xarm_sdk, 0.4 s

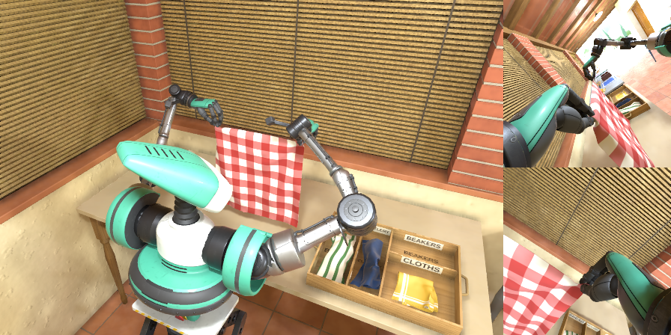R 541 -164 1308, 37 12 -92, 92 5 38, 0, tips 13 38 125, 21 49 125, 4 49 126, -13 47 122, -28 49 109. L 540 194 1305, 0 -58 -81, 0 81 -58, 0, tips 12 -37 125, 21 -48 125, 4 -48 125, -13 -47 121, -28 -49 110. Base. Camera -561 -501 1915, 76 37 -54, 43 -90 -1
right.set_servo_cartesian([540.7, -163.9, 1307.7, 157.6, -5.2, 95.2])
right.set_gripper_position(0)
right.move_thumb(12.8, 38.2, 124.5)
right.move_index(21.2, 48.6, 125.0)
right.move_middle(3.7, 49.5, 125.7)
right.move_ring(-12.9, 46.7, 122.1)
right.move_little(-28.0, 49.3, 109.4)
left.set_servo_cartesian([540.1, 193.6, 1305.3, -144.5, -0.2, -179.9])
left.set_gripper_position(0)
left.move_thumb(12.2, -37.3, 125.1)
left.move_index(21.1, -48.4, 125.0)
left.move_middle(3.8, -47.7, 125.1)
left.move_ring(-12.9, -46.9, 121.2)
left.move_little(-27.7, -48.7, 109.6)
base.move(0.0, 0.0, 0.0)

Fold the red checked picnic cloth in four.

right.set_servo_cartesian([540.6, -164.0, 1307.7, 157.6, -5.2, 95.2])
right.set_gripper_position(1)
right.move_thumb(15.7, 47.9, 121.7)
right.move_index(20.4, 43.2, 123.7)
right.move_middle(4.1, 46.7, 124.2)
right.move_little(-27.2, 49.8, 109.4)
left.set_servo_cartesian([540.0, 193.7, 1305.4, -144.6, -0.2, -179.9])
left.move_thumb(15.6, -47.7, 122.2)
left.move_index(20.5, -43.6, 123.4)
left.move_middle(4.1, -45.6, 124.0)
left.move_ring(-12.9, -46.8, 121.2)
left.move_little(-27.5, -49.1, 109.6)
